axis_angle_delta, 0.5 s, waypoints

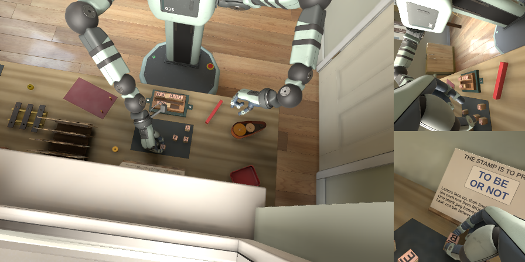R 631 18 42, 4 53 -85, 100 0 4, 5, tips 13 27 104, 14 52 105, 6 36 59, -8 34 52. L 488 262 171, 38 -30 -88, 61 79 0, 13, tips 12 -21 104, 13 -58 105, 6 -36 62, -9 -34 55. Base. Camera 857 101 1026, -30 4 -95, -14 99 8

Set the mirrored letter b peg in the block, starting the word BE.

right position: -8.1 0.5 3.8; rotation: -0.17 0.36 0.92 0.1; gripper: 0.0; thumb: 0.1 1.0 -0.4; index: 0.1 -0.9 -0.3; middle: 0.0 0.0 -0.5; ring: 0.0 0.0 -0.3
left position: -0.1 -0.1 0.0; gripper: 1.3; thumb: 0.0 0.0 0.0; index: 0.0 0.0 0.0; middle: 0.0 0.0 0.0; ring: 0.0 0.0 -0.1
base: 0.0 0.0 0.0
